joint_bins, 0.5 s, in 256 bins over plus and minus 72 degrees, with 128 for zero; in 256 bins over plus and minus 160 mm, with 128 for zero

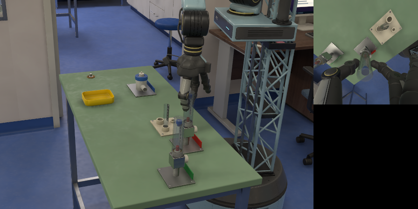R joints -39 61 42 72 -41 62 -154, 464 721 176, 0 0 -100, -53 -85 0, 29, tips 0 -29 176, 30 120 161, 0 23 177, -30 117 164. Torso joints 635. Camera 759 2028 791, -12 -90 -43, -99 12 3

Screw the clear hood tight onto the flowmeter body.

120 123 112 128 143 122 200 22 128 131 126 128 118 134 128 124 126 128 121 133 128
